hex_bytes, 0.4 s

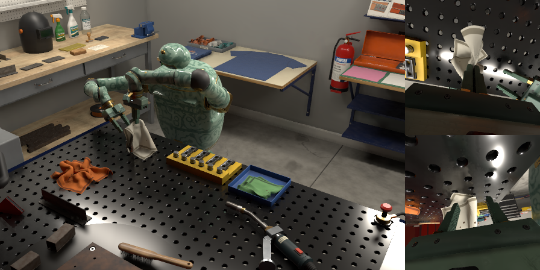R -378 956 1881, 60 69 -40, 54 3 84, 56. L -300 856 1758, -4 100 -6, -83 0 56, 2. Base. Camera 1026, 0 47 88, 100 -1 0

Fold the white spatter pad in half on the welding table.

7DF83C85981377787A7CD800800800800800800FFF800800800
